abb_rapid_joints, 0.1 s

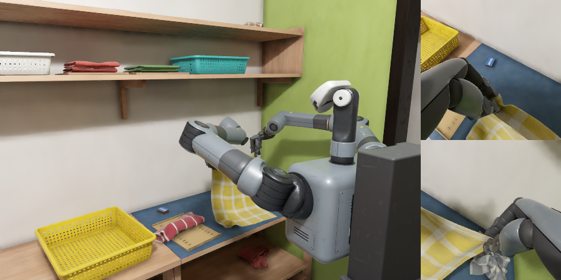R joints 97 62 -87 70 -94 49 -151, 739 -177 273, 17 1 -99, 98 9 17, 0, tips 15 42 124, 24 52 125, 6 51 126, -13 48 121. L joints 107 51 -95 95 81 -77 146, 692 82 268, 32 -40 -86, -37 -89 27, 0, tips 17 -39 125, 24 -51 125, 6 -50 126, -13 -47 121. Torso joints 602. Base. Camera -530 694 663, 88 -43 -20, -44 -90 -2
T_ROB_R: MoveAbsJ [97.0,62.4,-86.7,70.1,-93.9,49.1,-150.6], vmax, fine, tool0;
T_ROB_R: g_MoveTo 0.0;
T_ROB_R: Set_thumb [15.0,41.6,124.3];
T_ROB_R: Set_index [23.9,52.3,125.5];
T_ROB_R: Set_middle [5.6,51.2,125.6];
T_ROB_R: Set_ring [-12.6,47.6,121.3];
T_ROB_L: MoveAbsJ [106.9,51.4,-94.9,94.6,80.5,-77.1,145.9], vmax, fine, tool0;
T_ROB_L: g_MoveTo 0.0;
T_ROB_L: Set_thumb [16.6,-38.7,124.5];
T_ROB_L: Set_index [23.8,-51.2,125.2];
T_ROB_L: Set_middle [5.6,-49.6,125.6];
T_ROB_L: Set_ring [-12.6,-47.2,121.2];
Set_torso [602.2];
Set_base [0.0,0.0,0.0];

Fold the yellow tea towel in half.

T_ROB_R: MoveAbsJ [94.8,58.7,-87.1,65.4,-94.0,46.5,-151.8], vmax, fine, tool0;
T_ROB_R: Set_thumb [18.7,60.9,117.2];
T_ROB_R: Set_index [23.0,40.2,121.5];
T_ROB_R: Set_middle [5.6,44.8,122.7];
T_ROB_R: Set_ring [-13.1,47.9,121.3];
T_ROB_L: MoveAbsJ [105.1,49.2,-96.8,91.1,78.8,-73.9,145.5], vmax, fine, tool0;
T_ROB_L: Set_thumb [18.7,-59.3,116.7];
T_ROB_L: Set_index [22.9,-38.8,120.3];
T_ROB_L: Set_middle [5.6,-42.8,121.8];
T_ROB_L: Set_ring [-13.1,-47.1,121.2];
Set_torso [603.9];
